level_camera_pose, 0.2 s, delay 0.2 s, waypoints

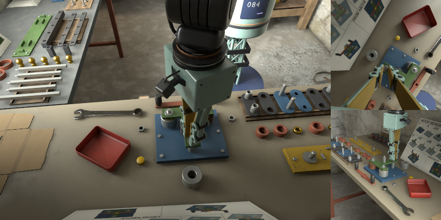R 48 467 321, 0 100 0, -44 0 90, 18. Camera 562, -4 76 65, 100 5 0
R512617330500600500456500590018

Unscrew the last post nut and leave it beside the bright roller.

R512617330500600500410500543000
